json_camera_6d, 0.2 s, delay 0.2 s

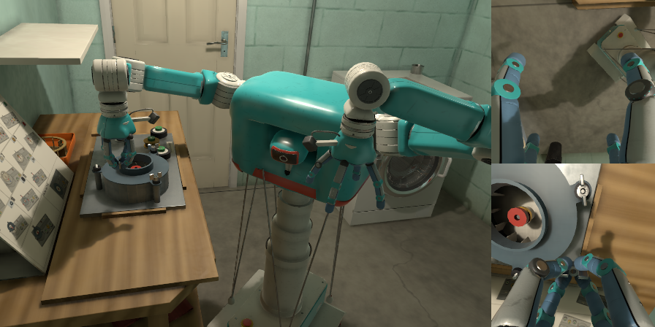R -305 -3 931, -6 88 47, -36 42 -84, 9, tips 0 -11 124, 11 0 123, 0 12 124, -12 0 123. L 195 54 761, -6 88 47, -83 -30 46, 126, tips 0 73 123, 73 0 123, 0 -73 123, -73 0 123. Base. Camera 603, 6 -88 -47
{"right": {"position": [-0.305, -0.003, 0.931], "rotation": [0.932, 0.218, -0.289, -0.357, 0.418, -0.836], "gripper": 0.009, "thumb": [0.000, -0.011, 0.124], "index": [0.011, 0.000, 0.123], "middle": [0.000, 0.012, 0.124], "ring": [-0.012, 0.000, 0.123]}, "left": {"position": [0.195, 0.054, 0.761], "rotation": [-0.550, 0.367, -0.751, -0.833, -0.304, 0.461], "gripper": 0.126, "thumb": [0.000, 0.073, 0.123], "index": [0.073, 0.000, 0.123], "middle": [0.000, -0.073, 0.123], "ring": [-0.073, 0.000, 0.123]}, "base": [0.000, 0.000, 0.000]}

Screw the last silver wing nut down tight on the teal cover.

{"right": {"position": [-0.379, -0.041, 0.979], "rotation": [0.931, 0.221, -0.290, -0.359, 0.420, -0.833], "gripper": 0.000, "thumb": [0.000, -0.003, 0.120], "index": [0.001, 0.000, 0.119], "middle": [0.000, 0.000, 0.118], "ring": [-0.003, 0.000, 0.119]}, "left": {"position": [0.195, 0.053, 0.761], "rotation": [-0.550, 0.366, -0.751, -0.833, -0.304, 0.462], "gripper": 0.126, "thumb": [0.000, 0.073, 0.123], "index": [0.073, 0.000, 0.123], "middle": [0.000, -0.073, 0.123], "ring": [-0.073, 0.000, 0.123]}, "base": [0.000, 0.000, 0.000]}
